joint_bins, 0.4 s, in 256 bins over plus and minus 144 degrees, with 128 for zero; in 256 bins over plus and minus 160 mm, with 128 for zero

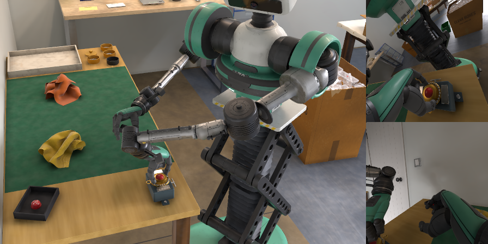R joints -46 37 13 128 -14 1 91, 384 -261 137, 59 57 -57, 80 -36 48, 21, tips 15 22 124, 15 73 126, 6 43 74, -10 40 66, -22 39 60. L joints 72 -11 -92 42 105 -98 -127, 384 -97 62, -2 -2 -100, 100 -1 -2, 26, tips 17 -19 124, 16 -76 125, 7 -45 62, -10 -43 56, -22 -42 51. Torso joints 320. Base. Camera 1186 705 983, -64 -56 -53, -67 74 2

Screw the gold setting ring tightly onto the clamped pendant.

128 128 128 128 128 128 128 56 128 128 128 128 128 128 128 128 128 128 128 128 128 128 128 128 129 129 129 128 128 130 32 129 134 130 127 120 130 128 128 128 128 128 128 128 128 128 128 128 128 128
